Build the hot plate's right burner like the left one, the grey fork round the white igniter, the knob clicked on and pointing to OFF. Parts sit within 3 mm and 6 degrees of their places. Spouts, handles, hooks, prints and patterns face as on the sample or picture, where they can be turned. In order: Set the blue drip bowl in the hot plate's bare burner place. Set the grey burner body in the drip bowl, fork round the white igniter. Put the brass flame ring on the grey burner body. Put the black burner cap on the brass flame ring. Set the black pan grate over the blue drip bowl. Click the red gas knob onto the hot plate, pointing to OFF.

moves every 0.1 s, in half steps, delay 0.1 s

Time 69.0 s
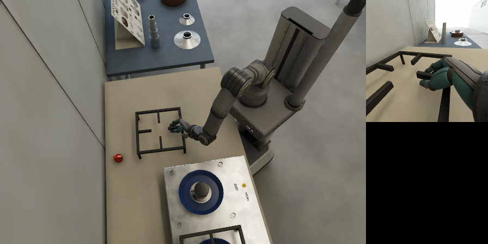C561 R483783392424564494488495599002t513534604i518553605m504543605e545683385

Rt501507497i500494498m500498498
Rt501512494i500490497m500496497
Rt501512494
R500500502t501512495i499493498m500496498
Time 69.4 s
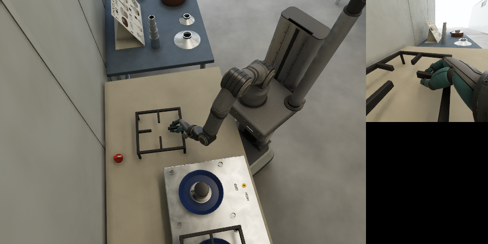C561 R483783391424564494488495599000t513537603i518549604m504541604e545683385

Rt502514494i499492497m500495498
Rt502517492i499491496m501494497
Rt503520490i500489495m501494497
Rt503522488i500488495m501494497
Rt503524486i500486493m500493496
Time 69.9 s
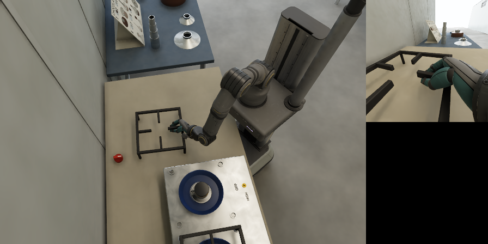C561 R483783391424565494488495599000t513539602i517547603m505539603e545683385

R500490502502500504500
R500478500505498508500
R500458498511498519500t503522487m500497498
R502442494516496529500m501499500
